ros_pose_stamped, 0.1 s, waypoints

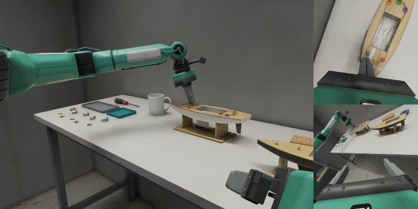R 608 -66 975, -2 90 -43, 89 -18 -42, 110. L 598 686 913, 26 -11 -96, -53 -85 -5, 1. Camera 477 -300 1153, -2 97 -25, 100 1 -4
right_pose: {position: {x: 0.6079, y: -0.0661, z: 0.9750}, orientation: {x: -0.719, y: -0.446, z: -0.272, w: 0.458}}
right_gripper: {position: 0.1100}
left_pose: {position: {x: 0.5981, y: 0.6855, z: 0.9129}, orientation: {x: 0.950, y: -0.277, z: 0.142, w: 0.015}}
left_gripper: {position: 0.0009}

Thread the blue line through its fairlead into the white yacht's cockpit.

right_pose: {position: {x: 0.6080, y: -0.0655, z: 0.9751}, orientation: {x: -0.719, y: -0.446, z: -0.273, w: 0.458}}
left_pose: {position: {x: 0.6002, y: 0.6839, z: 0.9122}, orientation: {x: 0.948, y: -0.291, z: 0.128, w: 0.012}}
left_gripper: {position: 0.0047}
